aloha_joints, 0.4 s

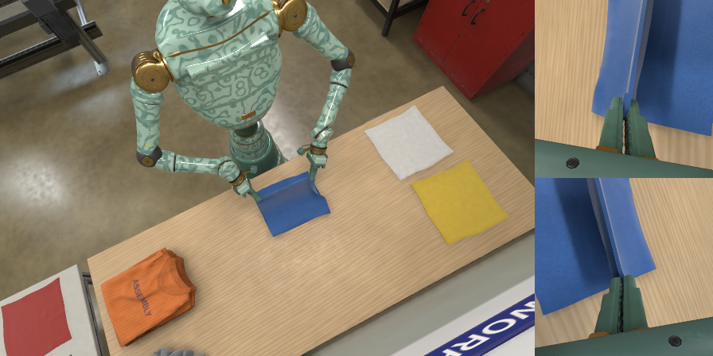R joints 22 36 -76 97 5 -47 10, 375 -107 931, 59 31 -74, 80 -10 60, 2. L joints 20 40 -65 91 35 -29 -41, 400 145 931, 48 -46 -75, -80 11 -58, 5. Torso joints 578. Base. Camera 795 -138 2189, -36 8 -93, 44 89 -9
[0.357, 0.702, -1.136, 1.583, 0.619, -0.514, -0.709, 0.04, 0.377, 0.624, -1.321, 1.688, 0.082, -0.829, 0.181, 0.02, 0.578, 0.000, 0.000, 0.000]

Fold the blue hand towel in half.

[0.213, 0.666, -1.046, 1.514, 0.391, -0.377, -0.720, 0.00, 0.239, 0.579, -1.273, 1.601, -0.201, -0.799, 0.297, 0.01, 0.578, 0.000, 0.000, 0.000]
